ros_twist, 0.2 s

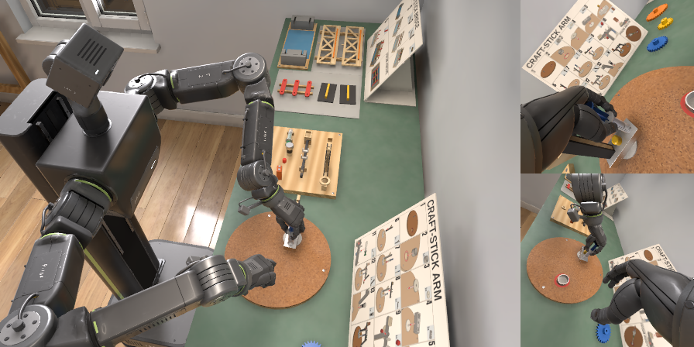R 478 -241 197, 0 0 -100, 56 83 0, 47, tips 13 10 104, 20 69 106, 5 69 105, -9 34 55, -18 33 50. L 525 -32 76, 6 2 -100, -94 33 -5, 4, tips 14 -30 104, 23 -49 106, 3 -44 104, -9 -36 47, -19 -35 42. Base. Camera 604 -599 1014, -16 62 -77, 98 20 -5

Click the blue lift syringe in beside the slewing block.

right_twist: {linear: {x: 0.000, y: 0.000, z: 0.000}, angular: {x: 0.00, y: 0.00, z: 0.00}}
right_gripper: {position: 0.047}
right_thumb: {thumb_x: 0.000, thumb_y: 0.000, thumb_z: 0.000}
right_index: {index_x: 0.000, index_y: 0.000, index_z: 0.000}
right_middle: {middle_x: 0.000, middle_y: 0.000, middle_z: 0.000}
right_ring: {ring_x: 0.000, ring_y: 0.000, ring_z: 0.000}
right_little: {little_x: 0.000, little_y: 0.000, little_z: 0.000}
left_twist: {linear: {x: -0.001, y: 0.002, z: 0.001}, angular: {x: 0.00, y: 0.00, z: 0.00}}
left_gripper: {position: 0.000}
left_thumb: {thumb_x: -0.001, thumb_y: -0.006, thumb_z: -0.004}
left_index: {index_x: -0.001, index_y: 0.005, index_z: -0.005}
left_middle: {middle_x: 0.000, middle_y: 0.000, middle_z: 0.000}
left_ring: {ring_x: 0.000, ring_y: 0.000, ring_z: 0.000}
left_little: {little_x: 0.000, little_y: 0.000, little_z: 0.000}
cmd_vel: {linear: {x: 0.000, y: 0.000}, angular: {z: 0.00}}
